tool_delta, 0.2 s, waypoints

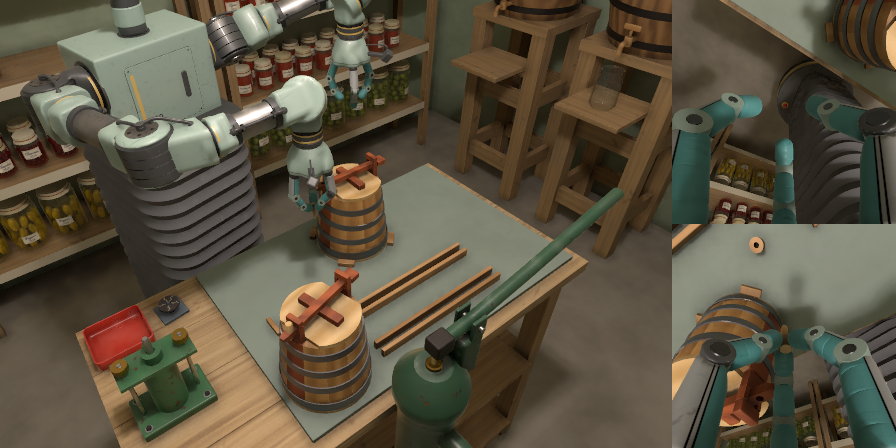R -73 648 830, 0 100 0, -91 0 41, 8, tips 0 -10 146, 11 6 146, -11 6 146. L 17 564 1144, 0 100 0, 10 0 -99, 44, tips 0 30 147, 26 -15 147, -26 -15 146. Base. Camera 856, -3 65 76, 100 4 0

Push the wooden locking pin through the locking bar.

R457509446500500500492t500506497i491495495m509495495 L500500500500500500499t500500500i500500500m500500500 B500500500
